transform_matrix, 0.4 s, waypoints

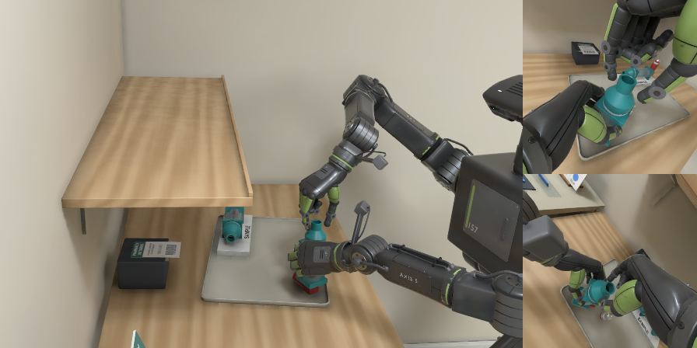R 495 -99 1007, 0 -1 -100, 99 16 0, 22, tips 15 21 125, 16 72 125, 6 43 74, -10 40 66, -21 40 59. L 498 -100 917, -30 -71 -63, -91 41 -3, 40, tips 15 -18 124, 22 -72 126, 3 -74 125, -12 -70 122, -28 -68 109. Base. Camera 1017 971 1597, -31 -87 -37, -95 32 4
right matrix: -0.156 0.988 0.002 0.495 0.988 0.156 -0.007 -0.099 -0.007 0.001 -1.000 1.007; gripper: 0.022; thumb: 0.015 0.021 0.125; index: 0.016 0.072 0.125; middle: 0.006 0.043 0.074; ring: -0.010 0.040 0.066; little: -0.021 0.040 0.059
left matrix: -0.281 -0.912 -0.298 0.498 -0.568 0.408 -0.715 -0.100 0.774 -0.032 -0.633 0.917; gripper: 0.040; thumb: 0.015 -0.018 0.124; index: 0.022 -0.072 0.126; middle: 0.003 -0.074 0.125; ring: -0.012 -0.070 0.122; little: -0.028 -0.068 0.109
base: 0.000 0.000 0.000

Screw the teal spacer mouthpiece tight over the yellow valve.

right matrix: -0.711 0.703 0.006 0.495 0.703 0.711 -0.002 -0.100 -0.006 0.003 -1.000 1.007; index: 0.015 0.072 0.125; ring: -0.010 0.041 0.065
left matrix: -0.282 -0.912 -0.298 0.498 -0.569 0.409 -0.714 -0.100 0.773 -0.032 -0.634 0.915; gripper: 0.025; thumb: 0.016 -0.068 0.102; index: 0.020 -0.044 0.116; middle: 0.004 -0.054 0.117; ring: -0.012 -0.064 0.120
base: 0.000 -0.001 -0.001
